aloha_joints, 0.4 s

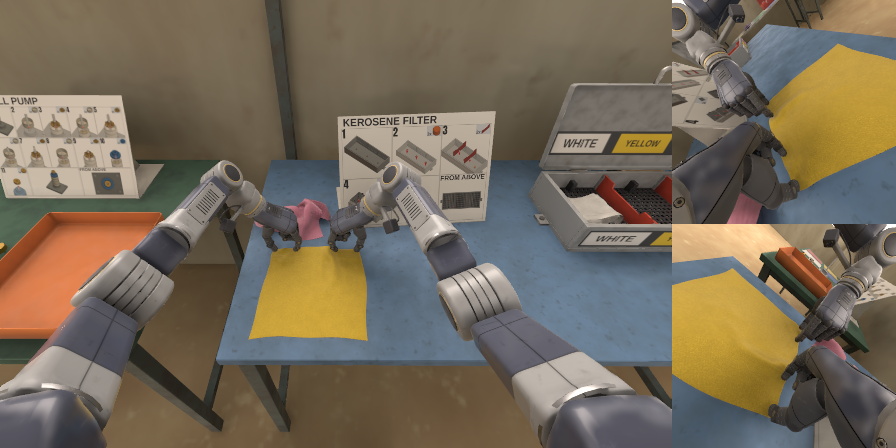R joints -2 64 -23 24 58 -80 -83, 623 -27 15, 0 0 -100, 1 100 0, 25, tips 15 19 125, 15 74 125, 6 44 74, -10 40 66, -21 39 59. L joints 14 68 -58 25 90 -80 -90, 625 133 15, 0 0 -100, 0 100 0, 24, tips 15 -20 124, 15 -74 125, 6 -43 74, -10 -40 66, -21 -39 60. Torso joints 553. Base. Head 0 45. Camera 115 0 617, 70 0 -71, 0 -100 0
[0.251, 1.189, -1.004, 0.428, 1.562, -1.397, -1.570, 0.25, 0.015, -0.020, 0.124, 0.015, -0.074, 0.125, 0.006, -0.043, 0.074, -0.010, -0.040, 0.066, -0.021, -0.039, 0.060, -0.039, 1.116, -0.403, 0.420, 1.004, -1.392, -1.447, 0.26, 0.015, 0.019, 0.125, 0.015, 0.074, 0.125, 0.006, 0.044, 0.074, -0.010, 0.040, 0.066, -0.021, 0.039, 0.059, 0.553, 0.000, 0.000, 0.000, -0.002, 0.786]

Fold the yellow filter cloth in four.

[0.248, 1.188, -1.005, 0.426, 1.560, -1.396, -1.569, 0.08, 0.016, -0.034, 0.122, 0.017, -0.059, 0.122, 0.006, -0.043, 0.072, -0.010, -0.040, 0.064, -0.021, -0.040, 0.058, -0.043, 1.115, -0.403, 0.412, 1.003, -1.386, -1.449, 0.06, 0.016, 0.036, 0.122, 0.017, 0.060, 0.123, 0.006, 0.044, 0.071, -0.010, 0.040, 0.064, -0.021, 0.039, 0.057, 0.553, 0.000, 0.000, 0.000, -0.003, 0.786]
